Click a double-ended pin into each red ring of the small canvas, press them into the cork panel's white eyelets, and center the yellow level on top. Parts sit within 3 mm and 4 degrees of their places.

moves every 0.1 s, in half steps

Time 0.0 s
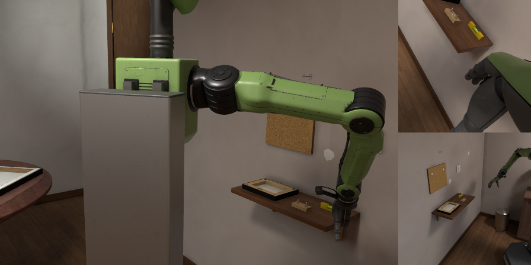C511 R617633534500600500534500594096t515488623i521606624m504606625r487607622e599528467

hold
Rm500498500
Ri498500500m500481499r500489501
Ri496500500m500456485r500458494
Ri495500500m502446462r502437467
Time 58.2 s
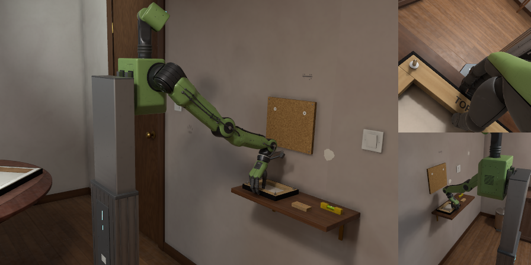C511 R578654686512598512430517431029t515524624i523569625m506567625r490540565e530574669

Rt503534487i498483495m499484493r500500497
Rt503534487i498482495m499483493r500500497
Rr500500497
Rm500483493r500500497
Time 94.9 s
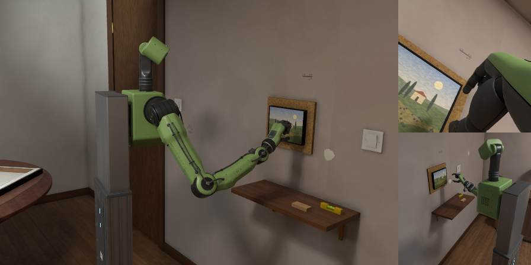C511 R606579673578509562506400507030t515514625i515575625m507543574r490540566e509622605

R500544383486468514500t500509500i500495500
R498544385483470520500t500499500
R496548390482476527500t501507499i501487498m500500499r500500498
R498552394480484531500t500501500i500499500m499500500r499500500
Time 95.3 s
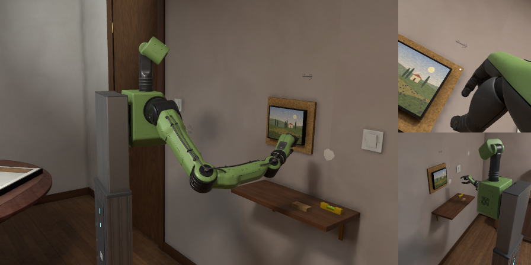C511 R605590648560526575516404521020t515520624i516567625m507543574r490540566e508604579

R499556395479492536500t501512498i501492498m500500499r500500499
R502560395478498537500t499501500i499505501m500500501r500500501
R502560398476504536500
R503560400476508536500
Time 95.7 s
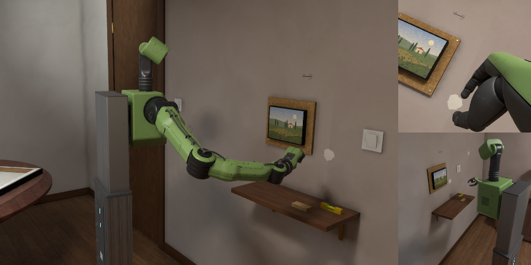C511 R605604626548552571540416536015t515526624i516568625m506543574r490540566e505587566

R503562400476514533500
R502564401476518530500
R501564402475520528500
R498564402475522526500
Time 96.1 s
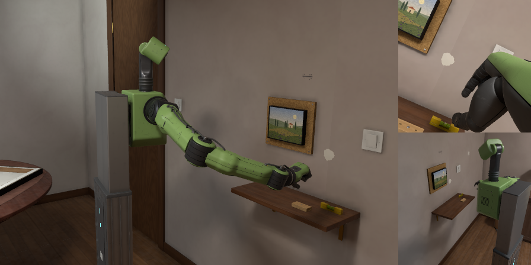C511 R605618604540573555562434543017t515524624i515569626m506543574r490540566e505575561

R496562401475524523500
R493560398473524521500
R492554397472524520500
R488548395470524519500
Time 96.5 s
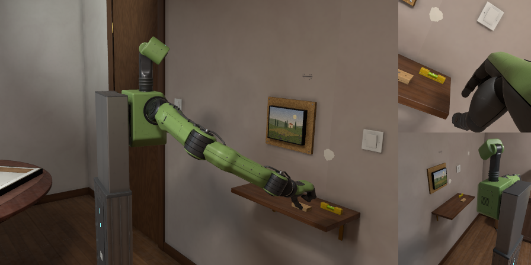C511 R603631581535588533578453541017t515524624i515569626m506543574r490540566e505569560

R485544393470524519500
R484536391469522517500
R482530390468522516500
R482522393466522514500
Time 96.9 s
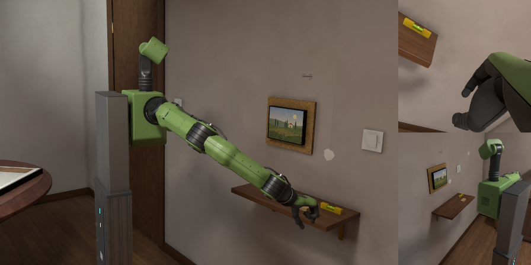C511 R599640557527596507589473535017t515524624i515569626m506543574r490540566e506564560

R484512405470518513500
R487506428476514510500
R494502460486508506500
R498500487
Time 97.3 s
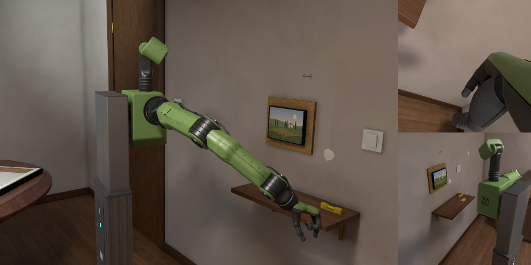C511 R596642540520597488594485529017t515524624i515569626m506543574r490540566e509560561

hold
hold
hold
R500498500
R500488500e499490499
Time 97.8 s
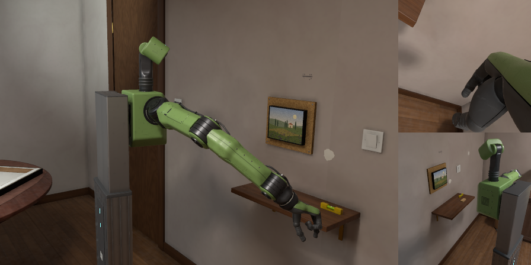C511 R596642540519597488594485529017t515524624i515569626m506543574r490540566e509560561

R499472501e499474499
R499456501e500460500
R499450501e500454500
R499452501e500454500
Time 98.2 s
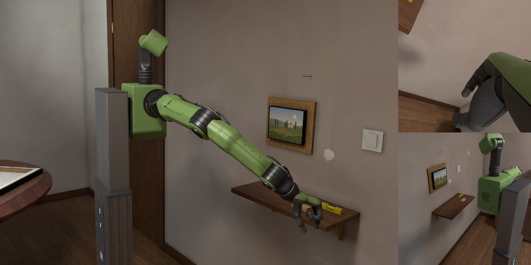C511 R597632540519597488594485529017t515524624i515569626m506543574r490540566e509552561

R499462501e499460499
R499478501e499478499
hold
hold
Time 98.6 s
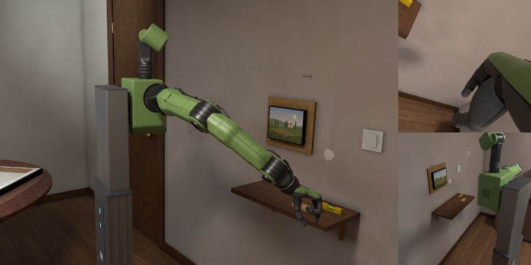C511 R596628540519597488594485529017t515524624i515569626m506543574r490540566e509546561

hold
B500500504
B500500515
B500500531
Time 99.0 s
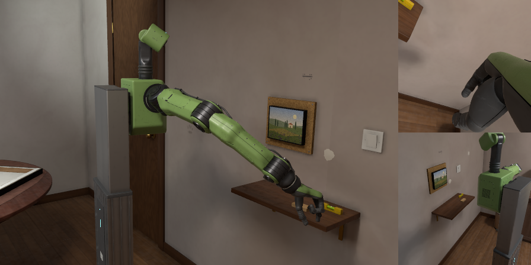C511 R599628544520597489594485532017t515524624i515569626m506543574r490540566e510547562

R501500504 B500500546
R503500506 B500500557
R503500506 B500500566
R501498504 B500500572
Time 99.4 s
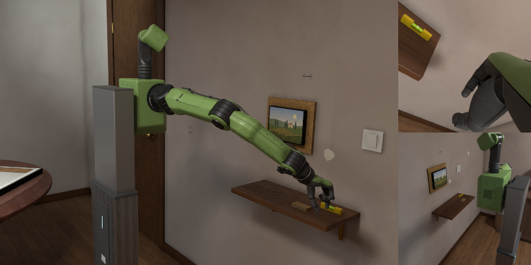C511 R618629576521597492587485548017t515524624i515569626m506543574r490540566e526546576

B500500574
B500500573
B500500569
B500500561
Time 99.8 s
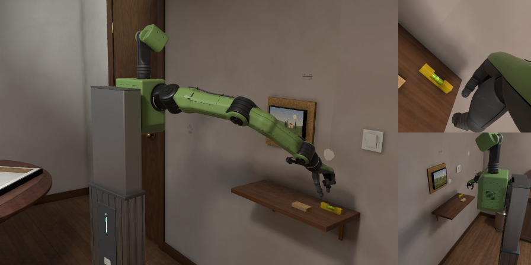C511 R633628618523597496575485565017t515524624i515569626m506543574r490540566e543546598

B500500550
B500500537
R499500496 B500500522
hold
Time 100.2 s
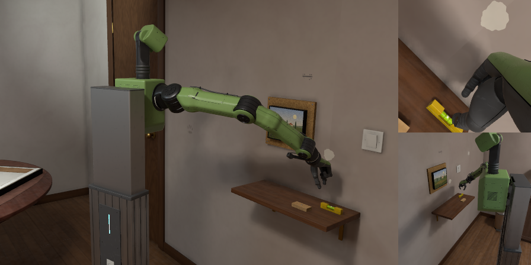C511 R636628637523597498568485572017t515524624i515569626m506543574r490540566e550546612

R499500493
hold
hold
hold
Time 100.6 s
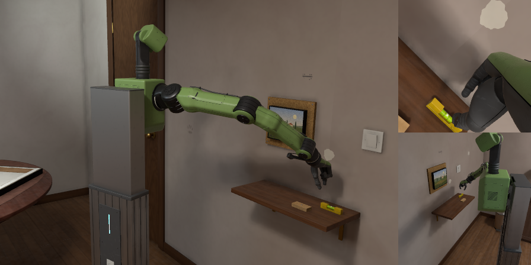C511 R636628636523597499568485572017t515524624i515569626m506543574r490540566e549547612

R511500497499504490500
R524500493498508479500
R535502490494516466500
R542506488490522459500
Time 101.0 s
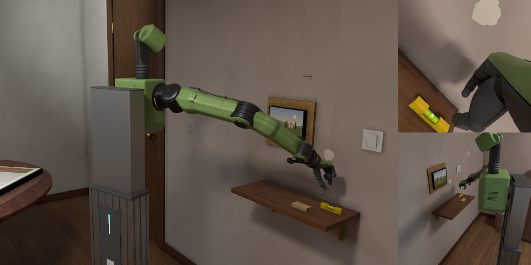C511 R642629634540591493570474566017t515524624i515569626m506543574r490540566e547551609

R535518490487526459500
R530534496486530466500
R520552503488524477500
R510568507493512490500
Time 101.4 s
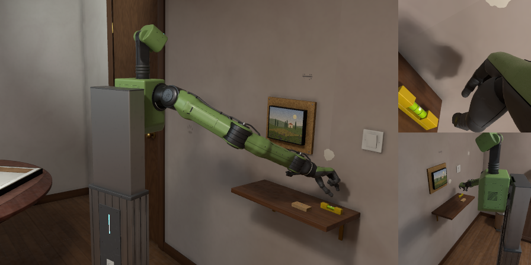C511 R648637633555581477575465556017t515524624i515569626m506543574r490540566e541571609

R503566511
R499548513
R497526509
hold
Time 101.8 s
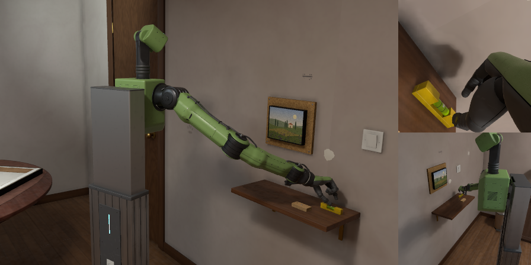C511 R648646635555580476575465556017t515524624i515569626m506543574r490540566e540584617

R500500500
hold
hold
R501508504
R501520510501498499500
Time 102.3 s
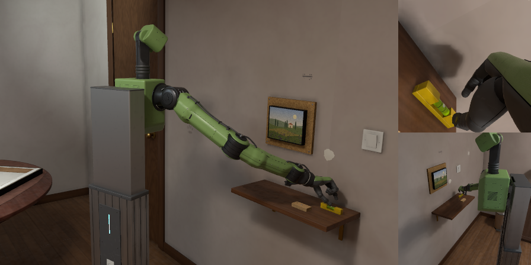C511 R648646635555580476575465556017t515524624i515569626m506543574r490540566e540584618

R501528510
R501530507
R500526506501500499500
R500518503
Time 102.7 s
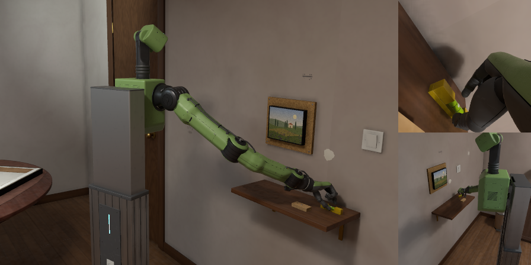C511 R649652637556580478574464556017t515524624i515569626m506543574r490540566e540589624

R499510501
hold
hold
Rt501505500i500494500
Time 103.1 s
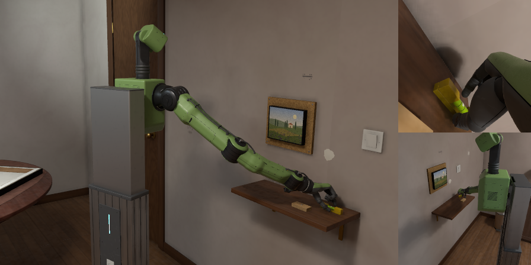C511 R648654637556580478574463556017t514525624i515569626m506543574r490540566e540590626

hold
Ri500494500
Rt500504500i500494500
Ri501494500
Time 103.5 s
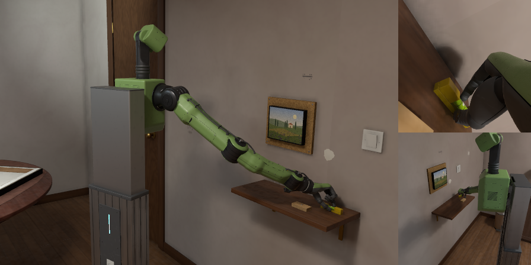C511 R648654637556580478574463556007t515530624i515561626m506543574r490540566e540590626

Rt500503500i501494500
Rt500504500i501494500
Rt500504500i500495500
Rt500501500i500496499
